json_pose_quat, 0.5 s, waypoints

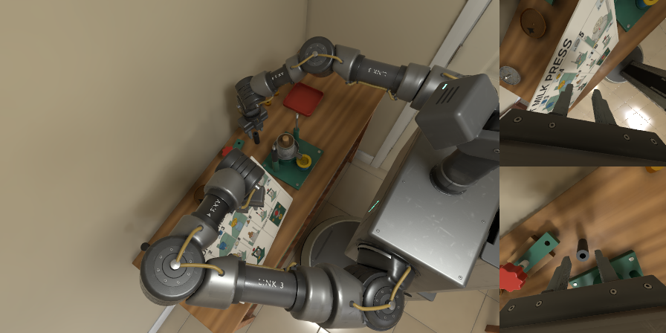R 630 -109 928, 0 0 -100, -31 -95 0, 44. L 425 201 1131, 0 0 -100, -89 -45 0, 35. Base. Camera 191 359 1993, 32 -28 -91, -82 -56 -11
{"right": {"position": [0.630, -0.109, 0.928], "rotation": [0.001, -0.988, 0.157, 0.002], "gripper": 0.044}, "left": {"position": [0.425, 0.201, 1.131], "rotation": [0.000, -0.852, 0.523, -0.002], "gripper": 0.035}, "base": [0.000, 0.000, 0.000]}

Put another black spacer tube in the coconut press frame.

{"right": {"position": [0.630, -0.109, 0.895], "rotation": [0.001, -0.988, 0.157, 0.001]}, "left": {"position": [0.425, 0.200, 1.131]}}
